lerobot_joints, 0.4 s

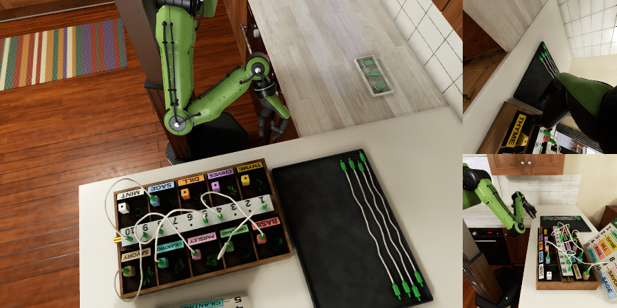R joints -6 35 140 -110 -6, 349 -362 1092, -21 -62 -76, 97 -1 -26, 16, tips 15 25 124, 15 69 125, 6 43 74, -10 40 66. Torso joints 873. Base. Camera 320 -842 1934, -8 42 -90, 99 15 -2
{"j1.pos": -6.1, "j2.pos": 35.2, "j3.pos": 139.8, "j4.pos": -110.5, "j5.pos": -5.7, "grip.pos": 16, "thumb_x.pos": 15.0, "thumb_y.pos": 25.3, "thumb_z.pos": 124.3, "index_x.pos": 15.0, "index_y.pos": 68.8, "index_z.pos": 125.2, "middle_x.pos": 6.5, "middle_y.pos": 43.2, "middle_z.pos": 74.1, "ring_x.pos": -9.7, "ring_y.pos": 39.9, "ring_z.pos": 66.4, "t1.pos": 873.4, "forward.pos": 0.0, "left.pos": 0.0, "turn_left.pos": 0.0}

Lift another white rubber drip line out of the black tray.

{"j1.pos": -6.4, "j2.pos": 35.6, "j3.pos": 139.8, "j4.pos": -110.2, "j5.pos": -5.3, "grip.pos": 16, "thumb_x.pos": 14.4, "thumb_y.pos": 25.8, "thumb_z.pos": 124.6, "index_x.pos": 14.9, "index_y.pos": 68.2, "index_z.pos": 125.8, "middle_x.pos": 6.4, "middle_y.pos": 43.4, "middle_z.pos": 74.3, "ring_x.pos": -9.7, "ring_y.pos": 39.9, "ring_z.pos": 66.3, "t1.pos": 873.4, "forward.pos": 0.0, "left.pos": 0.0, "turn_left.pos": 3.2}
